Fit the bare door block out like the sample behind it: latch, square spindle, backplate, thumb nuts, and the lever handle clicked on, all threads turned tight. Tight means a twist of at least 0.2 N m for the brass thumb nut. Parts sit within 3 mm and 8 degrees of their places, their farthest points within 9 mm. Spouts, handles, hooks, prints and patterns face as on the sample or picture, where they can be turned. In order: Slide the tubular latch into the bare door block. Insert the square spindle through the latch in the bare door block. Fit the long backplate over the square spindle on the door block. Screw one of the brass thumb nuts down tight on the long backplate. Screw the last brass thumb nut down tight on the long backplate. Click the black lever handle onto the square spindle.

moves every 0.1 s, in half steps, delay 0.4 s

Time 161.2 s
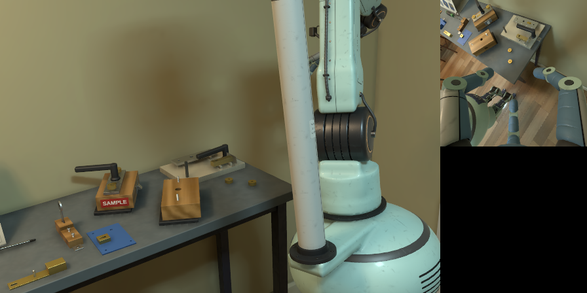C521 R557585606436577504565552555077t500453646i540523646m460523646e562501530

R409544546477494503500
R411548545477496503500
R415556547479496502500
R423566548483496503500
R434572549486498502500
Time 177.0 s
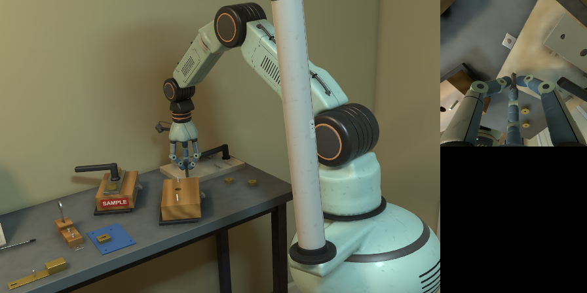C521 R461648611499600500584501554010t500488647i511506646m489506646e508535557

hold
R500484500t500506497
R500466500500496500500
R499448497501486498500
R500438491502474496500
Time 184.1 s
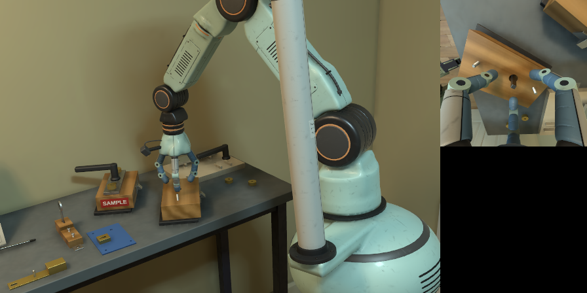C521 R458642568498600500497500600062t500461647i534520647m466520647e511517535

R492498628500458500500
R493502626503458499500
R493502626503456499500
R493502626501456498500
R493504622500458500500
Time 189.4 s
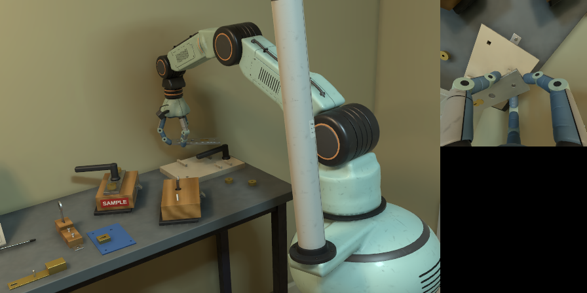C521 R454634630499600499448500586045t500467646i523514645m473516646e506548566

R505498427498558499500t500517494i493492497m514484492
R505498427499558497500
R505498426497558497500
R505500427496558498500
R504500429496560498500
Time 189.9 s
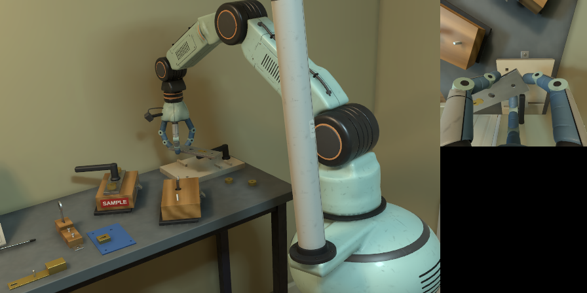C521 R455633611499600498500502600045t500466647i523513645m472515646e508533556

R505502432496560498500i493494497m514483492
R506506434496558498500
R504512443497554497500
R503516455497550497500i494494498
R502518472496540498500
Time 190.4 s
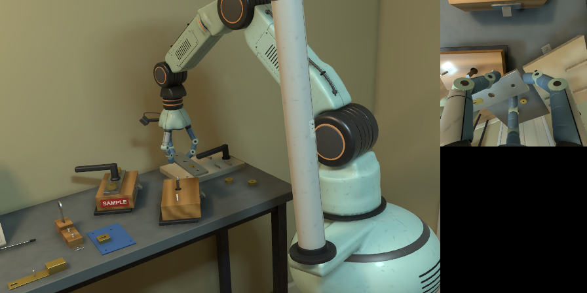C521 R457633592499600497553503585045t500466647i523512645m472515646e511523545

R500516487498526499500
R501510494498512499500
Ri495494498
hold
R499500502
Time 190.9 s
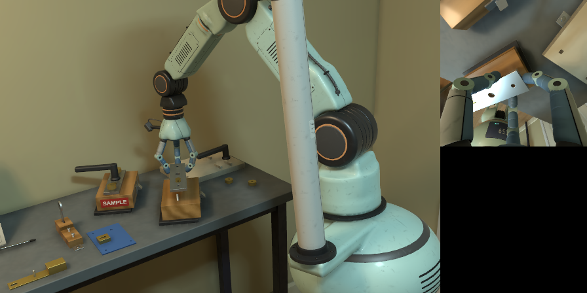C521 R458637580499600496584503554045t500466647i523512645m472515646e511519540

hold
R498502504496500500500
R499506506494498499500
R499510506494496499500t499518494i496495499m515483492
R498510504
R499510502497500501500
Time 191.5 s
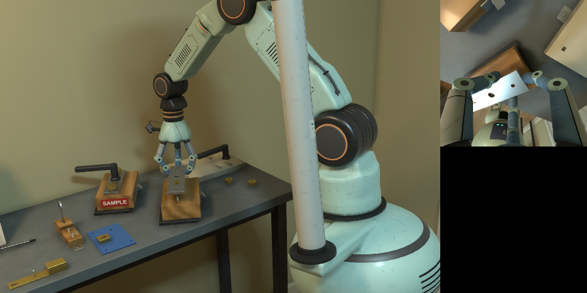C521 R458638579499600495586503551045t500466647i524512645m472515646e511520540

R500510500
R500510500
R500510500
R501512498
R501510498
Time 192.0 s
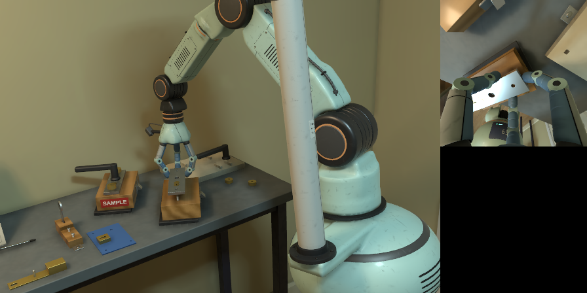C521 R457640580499600491585505552045t500466647i524511646m472515646e509522543

R500510500502500501500
R500510500504500500500
R500510500504500500500
R501508498504500500500
Rt499518494i495497498m515484492
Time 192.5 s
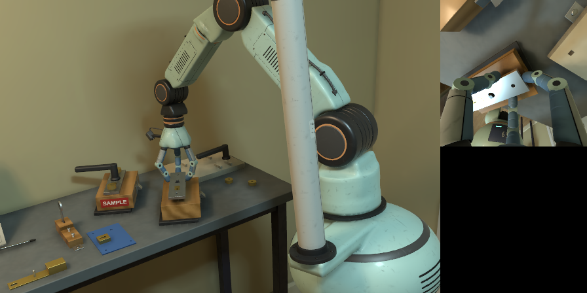C521 R457643580499600491585505552045t500466647i524511646m472515646e508524544

R500498500498500499500
hold
hold
hold
hold
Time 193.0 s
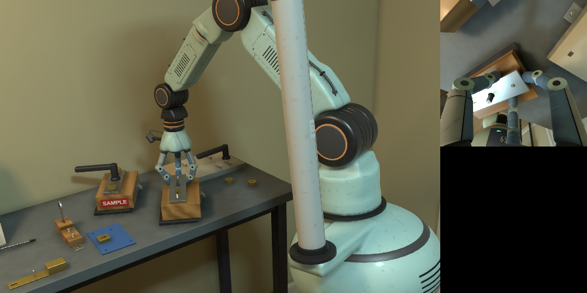C521 R457645580499600495585503552045t500466647i525511645m472515646e508524543

hold
R501500498t499512496i497498499m511490495
Rt500503499i499500500m502497499
Rt500498500i501501500m499501500
Ri501501500m498500500
R500496500
R500482500
R502468501500496500500t500501500i503502500
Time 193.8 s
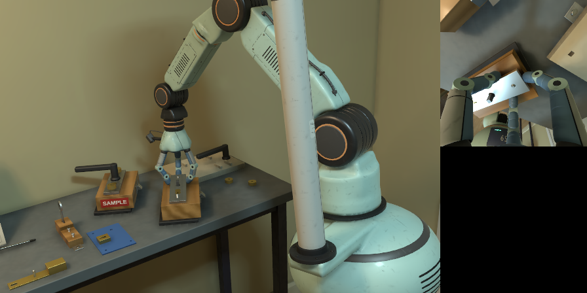C521 R457645580499600494585504552047t500466647i525512646m471516646e508524543

R504458502502488501500i504503501m500501500
R508456506501474503500i503504501
R520464514501454503500i502503501
R534476522501436503500
R546486530501426503500
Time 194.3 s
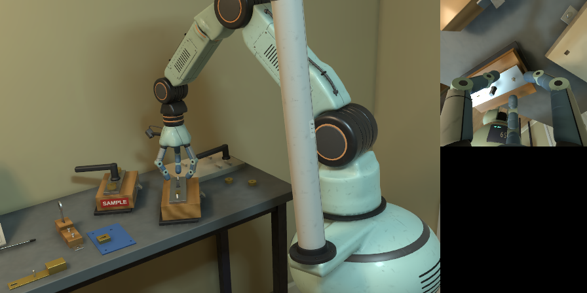C521 R458641580499600494584504554050t500465647i527513646m470516646e509522542

R553492533501420503500
R560494536503418503500
R563498540503416503500
R563500540504416502500
R561502539504416502500
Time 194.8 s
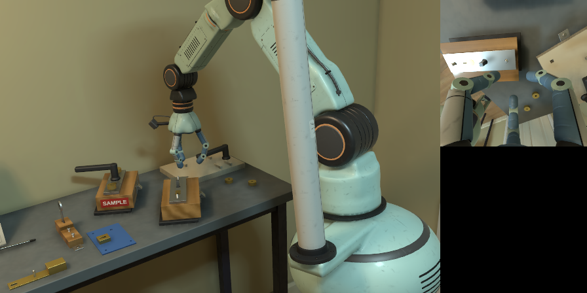C521 R466633586499600495545505589052t500465647i529517647m470517646e515517541

R558506537502416501500
R553514533502416501500
R545524527502418501500
R538530522504418502500
R529536518504420500500
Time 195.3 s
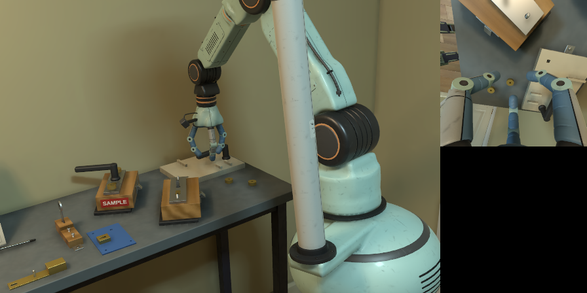C521 R483633597498600497468502595053t500465647i529517647m470517646e523515544

R520540514503426499500
R512542508503438499500
R505536504502452501500
R502524501502468501500
R502516501500480500500
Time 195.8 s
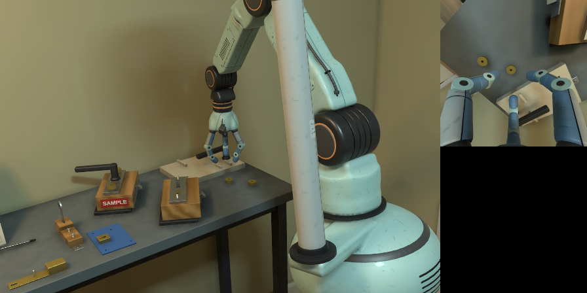C521 R493641603499600499412500547053t500465647i529517647m470517646e526517549

hold
R500502500
hold
hold
R500512500t500505500i496498500m504498500
